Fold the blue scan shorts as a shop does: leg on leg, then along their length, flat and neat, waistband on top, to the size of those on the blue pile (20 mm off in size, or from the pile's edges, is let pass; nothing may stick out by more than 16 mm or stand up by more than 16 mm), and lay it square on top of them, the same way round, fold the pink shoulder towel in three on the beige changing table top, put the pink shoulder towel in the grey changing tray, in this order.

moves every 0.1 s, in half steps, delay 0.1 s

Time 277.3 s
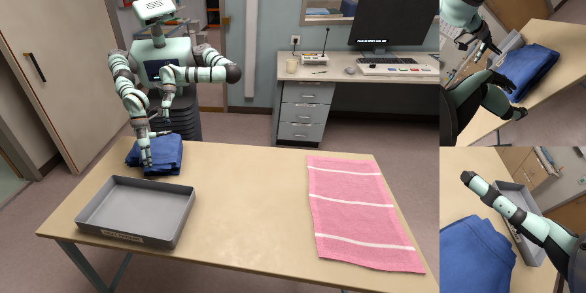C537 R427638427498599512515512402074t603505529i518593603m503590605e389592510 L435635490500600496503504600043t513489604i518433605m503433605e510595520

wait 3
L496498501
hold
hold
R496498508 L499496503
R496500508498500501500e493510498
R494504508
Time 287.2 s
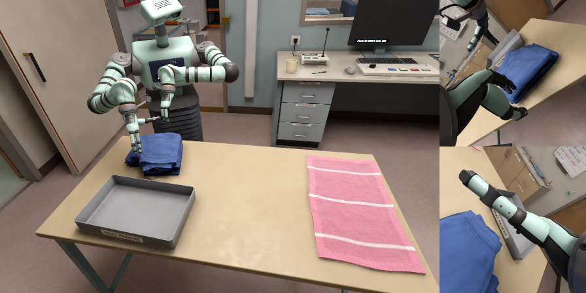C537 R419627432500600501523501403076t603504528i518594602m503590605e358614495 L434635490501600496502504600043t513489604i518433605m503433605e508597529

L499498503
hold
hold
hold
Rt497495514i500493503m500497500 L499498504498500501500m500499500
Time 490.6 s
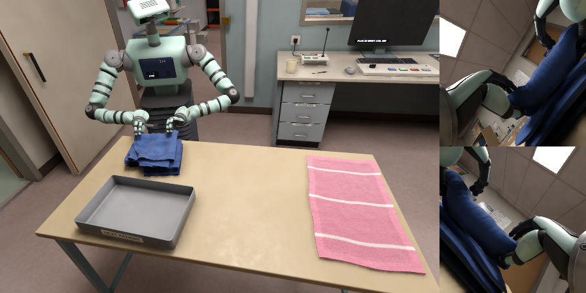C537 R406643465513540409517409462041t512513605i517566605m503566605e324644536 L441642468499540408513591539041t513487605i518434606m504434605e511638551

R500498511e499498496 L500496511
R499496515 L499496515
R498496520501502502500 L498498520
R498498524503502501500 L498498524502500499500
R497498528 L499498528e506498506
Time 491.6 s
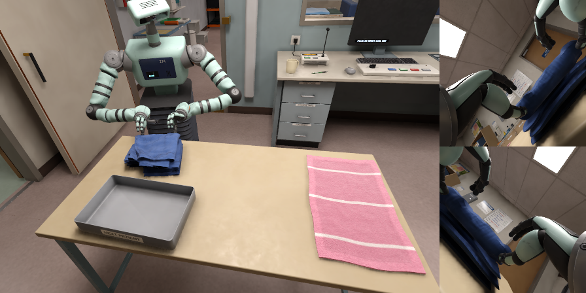C537 R405643476512543410517410459041t512513605i517566605m503566605e322648541 L440643478499542409514590541041t513487605i518434606m504434605e514640556

R497492528504500501500e495500504 L498492526506500500500
R498492526504500501500 L498492524504500501500
R498492520504500501500 L497492522
R499492515504500501500 L500492517502500499500
R500494511 L500496511504500499500
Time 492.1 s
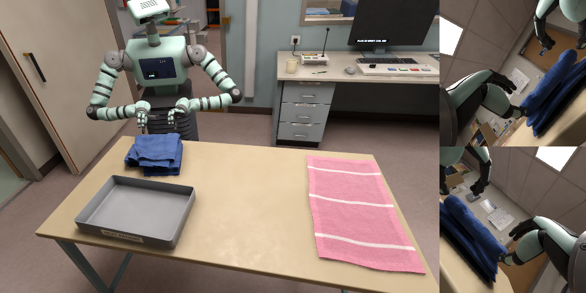C537 R405642482512547412518412455041t512513605i517566605m503566605e321649543 L440642485498546411513588546041t513487605i518434606m504434605e515641559

R498496507 L498496507
hold
R499496503
R501496502
hold
Rt500503500i500497500m500497500 Lt500497500i500504500m500502501
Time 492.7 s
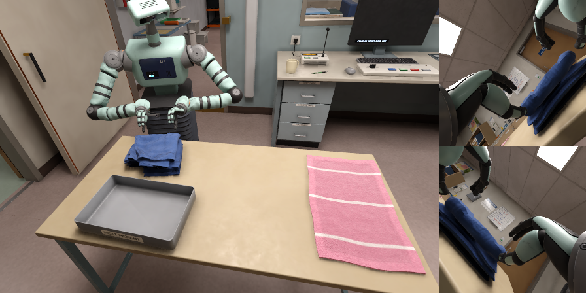C537 R405641484512548413518413454041t512513605i517566605m503566605e321649543 L440641486499548412514587547041t513487605i518434606m504434605e515641559

R499494503502500499500t500508500i500491500m500491500 L499494503501500502500t500492500i500509500m500508501
R499490503506500498500t500503500i500496500m500496500 L501490502503500503500t500492500m500509501
R498486501509500497500t501512498i500492499m500496499 L500484500508500504500t500488498i500508498m500504499
R496480499513498495500t500501500i500497500m500498500 L500478500513500506500t500499500i500503500m500502500e502488489
R496474499516498492500t500504500i500495500m500495500 L502474499518500509500t500497500i500502500m500504500e504486486
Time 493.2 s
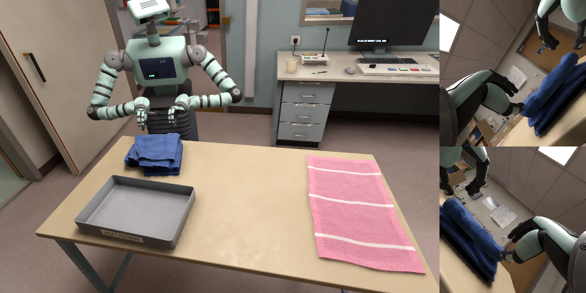C537 R405640484513553416516415450025t513521604i517558605m503560605e322649543 L440639486497552414511585551022t513477604i518444605m504441605e515641559

R495470498520498491500t500502500 L503470497521500512500t501487496i500509497m500507498e502486487
R494470496525498491500t501511498i500492498m500497499 L505470496524500513500t500499500i500501500m500502500
R494470496527498493500t503527490i500482494m500492497 L505470496524502513500t500494498i500505499m500503499
R495476493526500495500t499500500i500499500m500499500 L504476494526502508500t501485494i499510497m500506498
R497482491527500497500i500506502e516490480 L501480491527500505500t500499500i500501500m500501500
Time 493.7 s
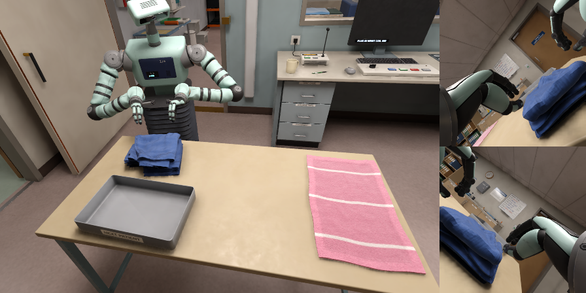C537 R403633483519569430512428432000t514536601i518545603m503552604e323648541 L441633485490568427503573568011t513471603i518449604m504446605e516637556

R498484488528498503500t499488504 L502484487528500503500t499508503i500494502m500498501
R497484484529498505500 L501486485529502498500t499512504e498468469
R500488481530498507500i500502500 L502488482530502496500
R502490480528498507500 L502488480530502496500
R502490480528498507500 L499490479529504498500
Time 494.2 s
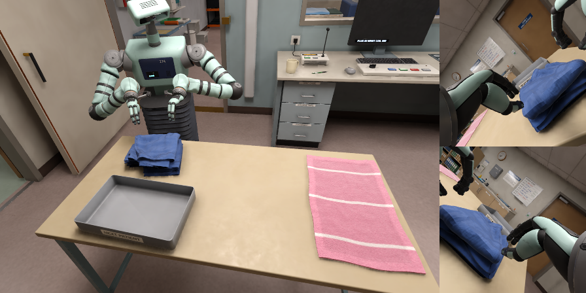C537 R403631478517586452515449415017t513525604i518554605m503554605e330645535 L442631481490586449504551586017t512475604i517446605m504446605e514630548

R501492478529498505500 L499492479529504498500
R500498477529498505500 L500498477528502496500
R500506475528498507500 L502504474528502496500
R501516472528498507500 L501516472531502498500
R502526474527498505500 L502526474529502498500
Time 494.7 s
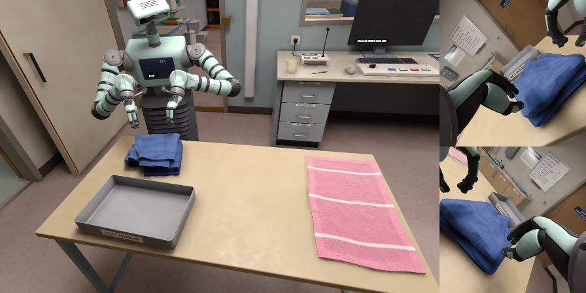C537 R403632472512597478519476405017t513524605i518555605m503554605e338640528 L442632474491597476507525597017t513476604i517446606m504446605e511621540

R502530480523498505500 L500528481523502498500
R500530489518498504500e504490492 L499530490518500498500
R499526498511500502500 L499528496512500498500
R498522501504500501500 L498522501
R499516503 L499514503502500499500
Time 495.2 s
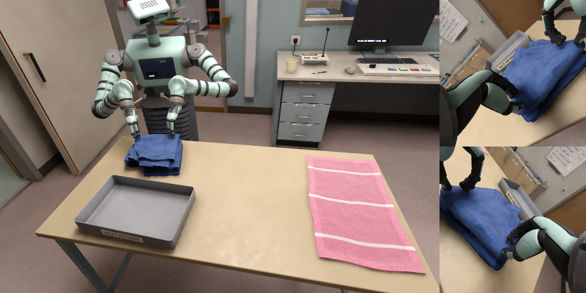C537 R404641468508600496521494402017t513524605i518555605m503554605e341637526 L442641471492600494508507599017t513476604i517446606m504446605e507620537

R501508502502500499500 L501508502502500499500
R501502502 L501504502
hold
R499498503
hold
hold
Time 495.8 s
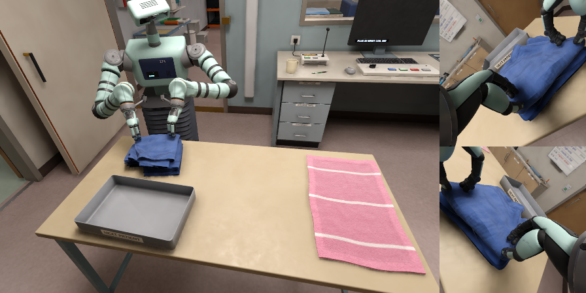C537 R404643468509600497521495402017t513524605i518555605m503554605e340638527 L442643471492600495509506599017t513476604i517446606m504446605e507622537

hold
R499498503 L499498503
R499502503 L499502503
R499504503 L499504503
R499506503499500503500 L499506503
R499508503 L499508503
R499510503 L499510503
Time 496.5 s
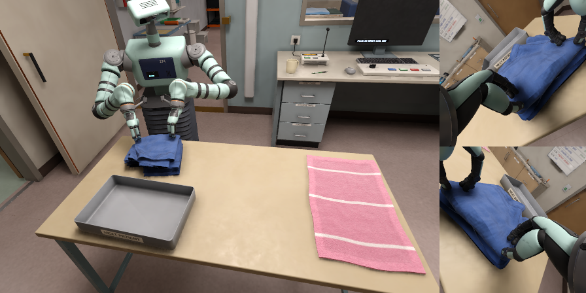C537 R404645468508600496521495402017t513524605i518555605m503554605e340639527 L442645471492600495509506599017t513476604i517446606m504446605e507623537

R499510503 L498510501
R499510503 L498510501
R498510501 L499510503
R498508501 L501508502
R499506503 L501506502
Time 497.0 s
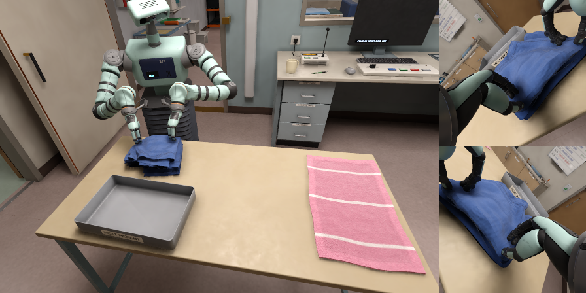C537 R403648468508600496521495402017t513524605i518554605m503554605e339640528 L442648471492600495509506599017t513476604i517446606m504446605e507624538

hold
Rt500499500
R500500500m500501501 L498500501
Lm500499500
Li501499499
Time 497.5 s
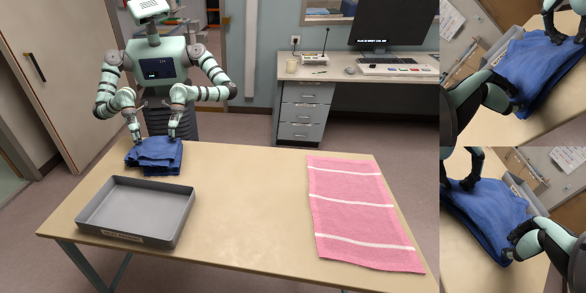C537 R403649468508600496521495402017t513524604i518554605m503554605e339641529 L442649471492600495509506599017t513476604i517446606m504446605e506625539

hold
Li501499500m499499501
Rt499500500
Lt500499500i500498501m500499501
Ri500500501 L501498502500502500500t501493499i499502500m500501500
Rm501501500 Lt501489497i499506498m500503499
Rt500499500 Lt501492498i499505499m500503499
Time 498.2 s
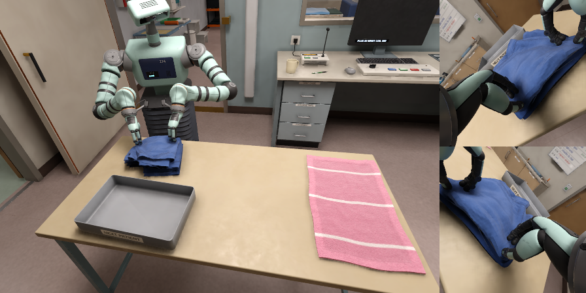C537 R403649468508600496521495402017t512524604i518554605m503554605e339641529 L442649471493600495509506599016t513474604i518445605m503446605e507625539

Lt500497499i500502499
Lt499501500i500499500m500501500
Rm500501501 Lt499502501
Ri500501500m499501501 Lt499502501i500498501
R499498503 Lt500502501i500498501
R499496503500498500500t501500500
R499490503i501501499
R501480502500496500500t501500501m500501500
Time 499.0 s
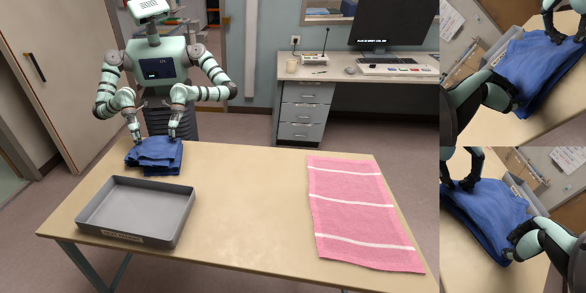C537 R403649469508600496522495403018t513524604i518554606m503555606e339641529 L442649471492600495509506599010t513471604i517448605m503448605e507625539

R501472502500492500500
R503466501500490500500i499500500 Lt500501500
R505464502500488500500m500499500
R510468503500482500500
R516474503499474498500t500500499
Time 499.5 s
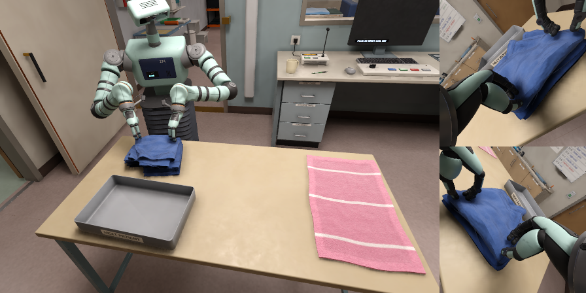C537 R404642469508600497531495405018t513524605i518555605m503555606e339637526 L442649471492600495509506599011t513471604i517447605m503448605e507625539

R525478504499472498500
R532484506500472500500
R536490507500470500500
R534494507500470500500
R532500508500472500500
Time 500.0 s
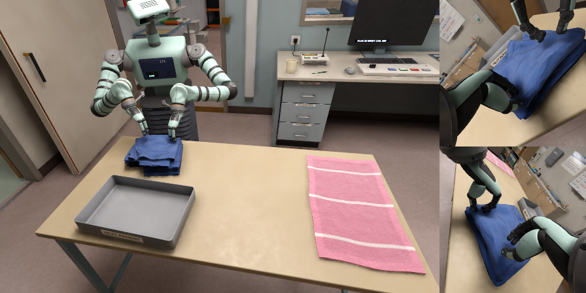C537 R413638470508600500556495417018t513524604i517555605m503554606e342633523 L442649471492600495509506599011t513471604i517447605m503448605e507625539

R533506510500472500500
R528512507499474498500
R521516505499476498500
R510518505500484500500
R504520505
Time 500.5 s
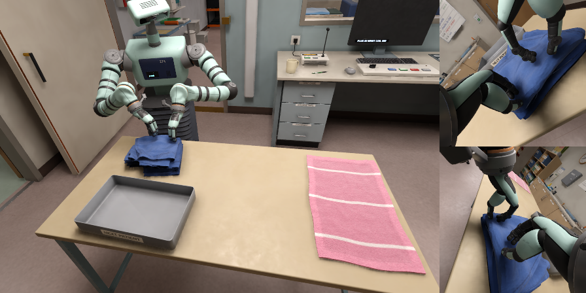C537 R420641471508600501574495433018t513524604i517555605m503554606e346633523 L442649471492600495509506599011t513471604i517447605m503448605e507625539

R503516503
R501508502
R498504501
hold
hold
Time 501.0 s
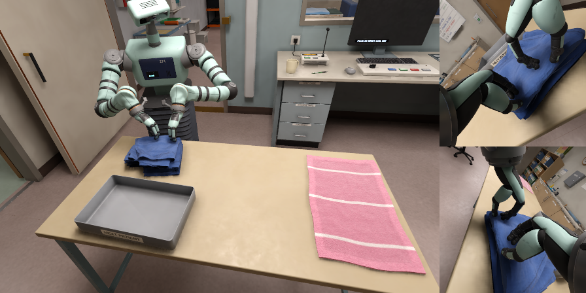C537 R421645471508600502575495434018t513524604i517555605m503554606e346635524 L442649471492600495509506599011t513471604i517447605m503448605e507625539

R501498502
R501502502
R499506503
R499510503
R499512503
R501512502
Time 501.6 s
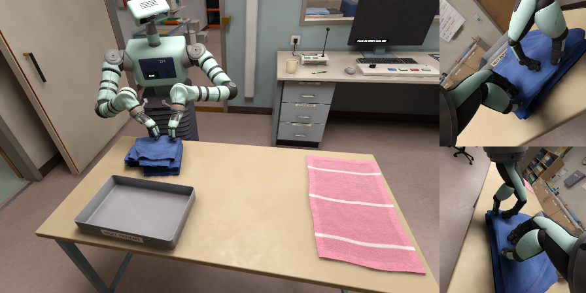C537 R421647471508600502575495434017t513524604i517554605m503554605e346636525 L442649471492600495509506599011t513471604i517447605m503448605e507625539

R500508500t499500500
R498504501m500501500
Ri501500501
Rt500500501
hold
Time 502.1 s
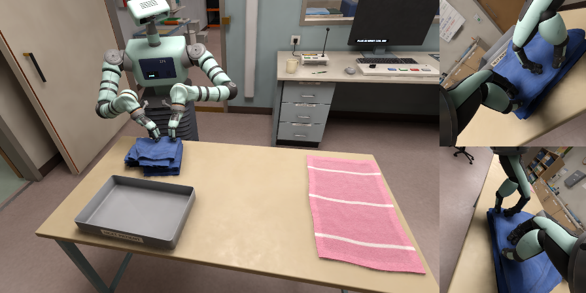C537 R421649471508600502575495434017t512524604i518554605m503554605e346637525 L442649471492600495509506599011t513471604i517447605m503448605e507625539

Rm500501500
Ri500501500
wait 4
Rm500501501
Rt500499500
Rt500499499i500501499
hold
hold
Ri499501500
Rt500501500m499500500
Rt501509498i500496499m500497499
Rt502516495i500492498m500495498
Rt502518494i500490497m501494498
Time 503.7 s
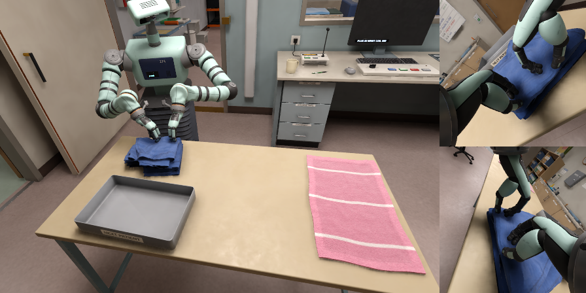C537 R421649471508600502575495434012t513528603i517553604m503553605e346637525 L442649471492600495509506599011t513471604i517447605m503448605e507625539

Rt501510497
Rt500502500i500498500
Rt499497502i500500501m500499501
Rt499495502i500501501
R499496503t499494502i500502501m499500501 L498496501
R499492503t500495502 L498492501
R499486503t500496502i500502501 L499486503
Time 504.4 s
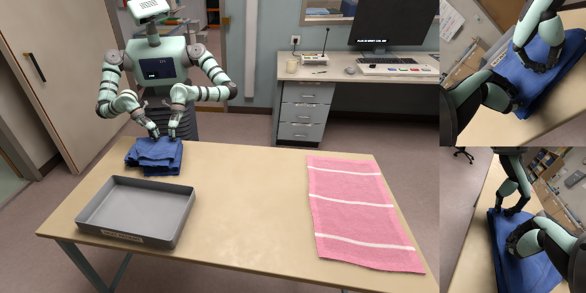C537 R421649471508600502575495434001t513535602i517548604m504549604e346637525 L442649471492600495509506599011t513471604i517447605m503448605e507625539

R498478501t500496502i500502501 L499478503
R498470501501502497500m500500501 L499472503502498499500
R496466501 L499466503
R494464500500504500500 L500462500t500504501i500499501m500497501
R489462498501512502500t500494500i500504500m500505500 L501462497
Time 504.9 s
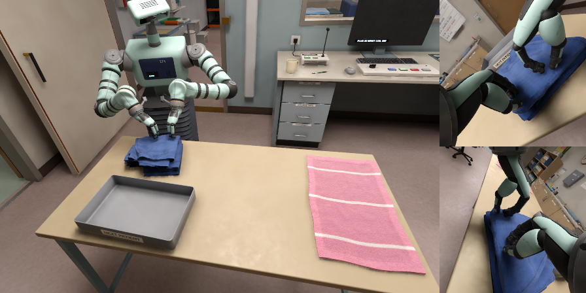C537 R420643471509600502574494433008t513530604i517551605m503549605e346634523 L442643471493600496509505600012t513472604i517447605m503448605e507622537

R483466493501516502500 L502464495499502498500i500499500
R485478494500510500500 L501478496
R494492500500504500500t500498500 L497490499500500500500
hold
hold
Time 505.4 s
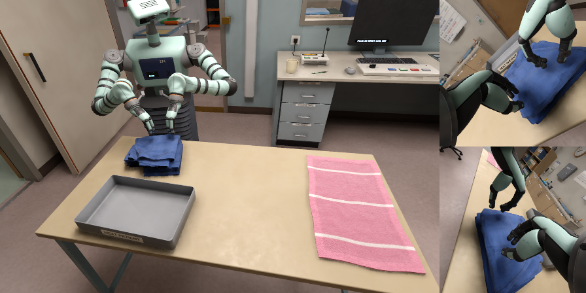C537 R418637469509600502568495427017t513524604i517554605m503554605e345631521 L442637470493600496509505599017t513475605i517446605m503445606e506618535

hold
R499496503 B505503500
B516511500
B525517500
B527518500
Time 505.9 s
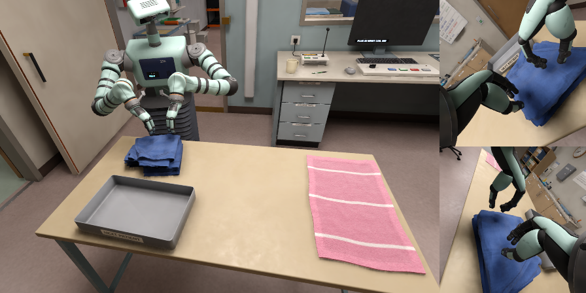C537 R420636466509600501568495427018t513524604i517554605m503554605e347631518 L444636466494600495509505599017t513475605i517446605m503445606e508618532

B521514500
hold
hold
hold
hold
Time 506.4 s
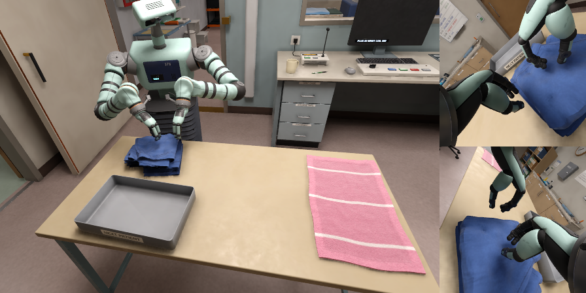C537 R426637459509600501568495427018t513524604i517554605m503554605e353631510 L450636459493600496509505599017t513475605i517446605m503445606e515617524

hold
hold
hold
hold
hold
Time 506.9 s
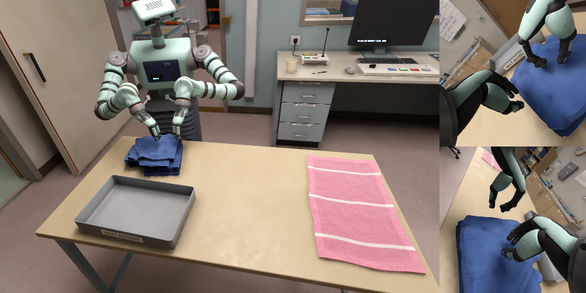C537 R426637458508600502568496427018t513524604i517554605m503554605e353631510 L451637458493600496509504599017t513475605i517446605m503445606e514618524

hold
R497496499t500496500i500504500m500505500 L499496498t500504500i500497500m500497500
R495494498500502500500t500493500i500507500m500507500 L499496496t500508500i500492500m500492500
R489490493500506500500 L498494494t500508500
R484486491498508501500 L497490492
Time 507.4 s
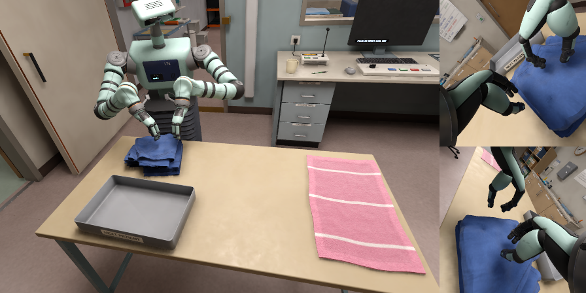C537 R425637458508600502567496426027t513520604i518559605m503559605e353630510 L451637458493600496509504599027t513480605i517441605m503441606e514618524

R480484486498510501500 L495488487499502498500
R478482480498512501500 L494490483
R479484476498514501500 L493492479500502500500
R480486473498514501500 L493494479498502501500
R480490473498514501500 L494494477497502499500
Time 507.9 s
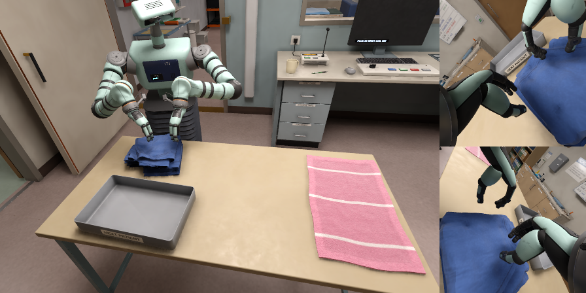C537 R420633452508600499558495419031t513517604i518561605m503561605e351628509 L449635453494600496511504599034t513484605i517438605m503437606e511616522

R480492473498516501500 L494494477499502498500
R481494471500516500500 L491496475
R483498468500514500500 L491500474498502501500
R488502464498514501500 L488504472498502501500
R491506461498514501500 L490508472
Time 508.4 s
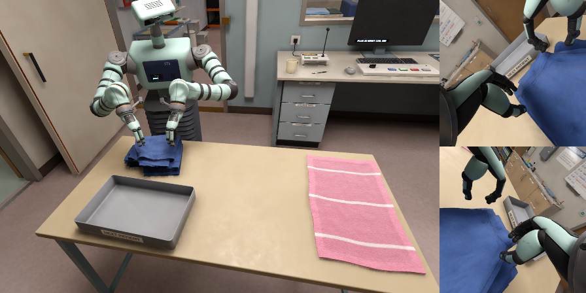C537 R415633443508600498546495412031t513517604i518561605m503561605e351625508 L447636445494600496513505599034t513484605i517438605m503437606e506615519

R495510466498514501500 L491514475500502500500
R498516475498514501500 L492516482
R500520489 L495516491
R499520498500504500500 L500518500
R498520501500502500500 L501518502
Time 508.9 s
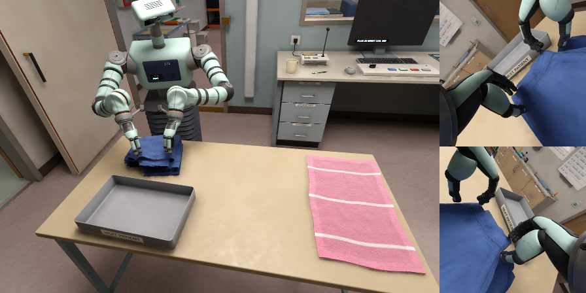C537 R414638435507600497537495407031t513517604i518561605m503561605e354624507 L445640440494600496514504599034t513484605i517438605m503437606e501616517

R499518503 L499514503
R499512503 L499510503
R499506503 L499504503
hold
hold
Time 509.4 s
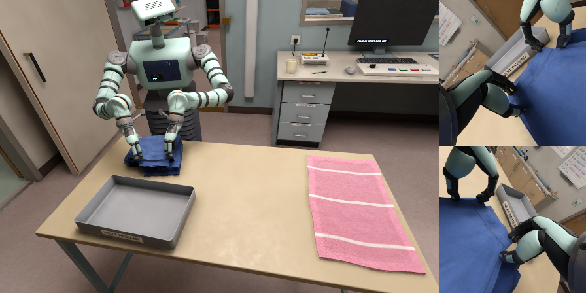C537 R414642435507600497536495407031t513517604i518561605m503561605e354626508 L445644440494600496514505599034t513484605i517438605m503437606e501618518

hold
R501498502
R501500502 L501498502
R499502504 L501502502
R499506504 L501502502
R499508503 L499504503497502499500
R501510502 L499506503
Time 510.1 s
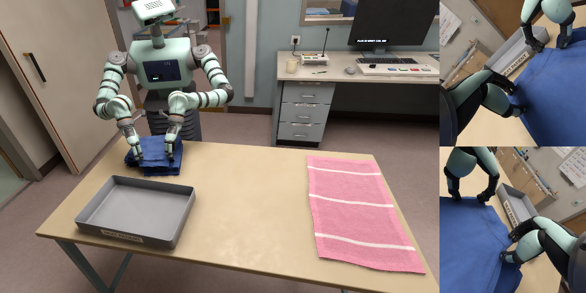C537 R414643435507600497536495407031t513517604i518561605m503561605e354627508 L446645439494600496514505599034t513484605i517438605m503437606e501619518

R501514502 L499508503
R501514502 L501508502
R499512503 L501508502
R499512503 L501508502
R501512502m500501500 L501506502
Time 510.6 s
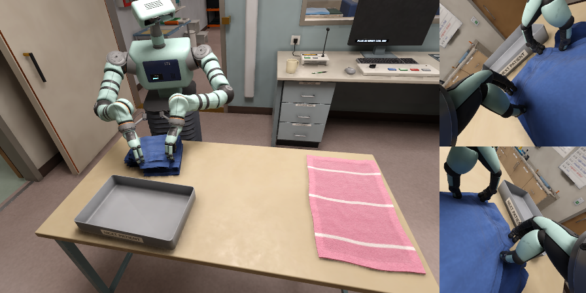C537 R414647435507600497536495407031t513517604i518561605m503561605e354628509 L446648439494600495515506599034t513484605i517438605m503437606e501620518

R501510502 L498504501
Rm501501500 L498502501
R498506501 L501502502
Lt499500499
Rt500499501i500500501m500501501
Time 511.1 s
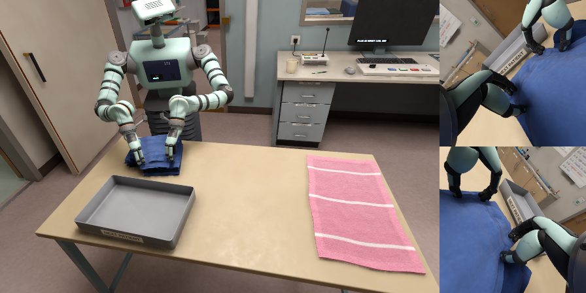C537 R414649435507600497536495407031t513518604i518561605m504561605e354629510 L446649439494600495515506599033t513484605i517438605m503438605e501621519

hold
Lm501500499
L500498500i501500500
Rt500498500 Lt500501501
hold
Ri501500499 Lt500497500i500502500
Rt500498500 Lt500491498i499506499m499502500
Lt501489498i499508499m499503500
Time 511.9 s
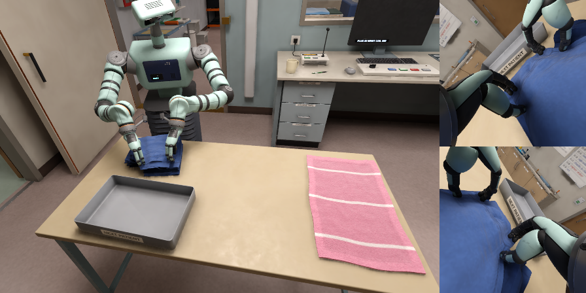C537 R414650435507600497536495407031t513518605i518561605m504561605e354629510 L446649439494600495515506599032t513483604i518439605m504438604e501621519

Rm499501500 Lt500493499i499505499
Lt500498500i500502500
Ri500501500 Lm500501500
Ri499501500 Lt500502501
Li500500501m500501501
L500500500
Rt500498501i500500501
Lm500502500
Rm501501501
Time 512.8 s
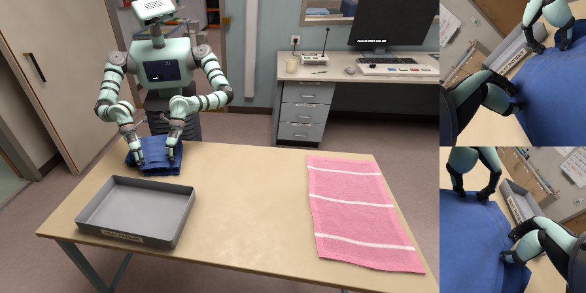C537 R414650435507600497536495407032t513517605i518562605m503562605e354629510 L446650439494600495515506599022t513477604i517444605m503442605e501621519

Rm501501500
R501500502t501493500i500505500m501505500 L500496500t500501500m500499500
R501498502t501492500i500506500m500506500 L500492500t500505500i500496500m500496500
R499490503t501491499i500507499m500506500 L499488503t500509500i500492500m500493500
R499482503m500504500 L499480503t500509500i500491500m500492500
R499472504i500503500m500501500 L499470503t500508500i500493500
